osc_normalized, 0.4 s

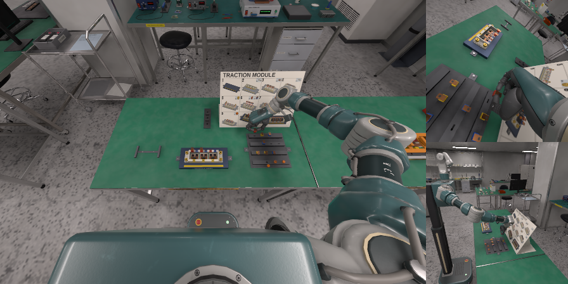R 541 -221 68, -13 -5 -99, 0 100 -5, 3, tips 18 33 106, 18 59 108, 7 43 67, -10 41 60, -21 40 54. Base. Head 0 60. Camera 121 -5 688, 49 0 -87, 0 -100 0

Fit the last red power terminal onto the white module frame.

[-0.192, 0.458, 0.098, -0.007, -0.003, 0.006, 0.99, 0.000, 0.000, 0.000, 0.000, 0.000, 0.000, 0.000, 0.006, -0.006, 0.000, 0.000, 0.000, 0.000, 0.000, 0.000, 0.000, 0.000, 0.000, 0.000, 0.000]
